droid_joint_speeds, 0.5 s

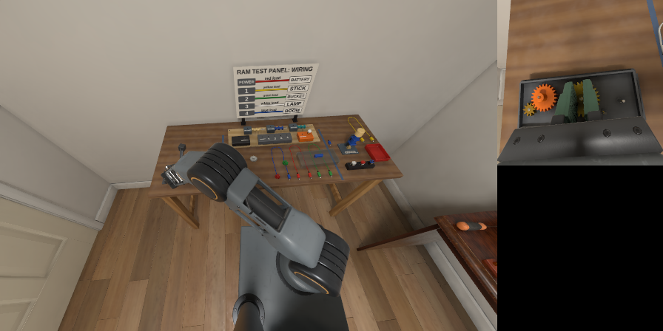R joints -59 53 86 -81 34 -62, 466 465 70, 72 12 -68, 15 -99 -1, 13. Torso joints 467. Base. Camera 12 167 724, 58 0 -82, 1 -100 0

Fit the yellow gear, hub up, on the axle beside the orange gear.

[0.00, 0.03, -0.01, -0.03, 0.00, 0.03, 0.70, 0.000, 0.000, 0.000, 0.000]
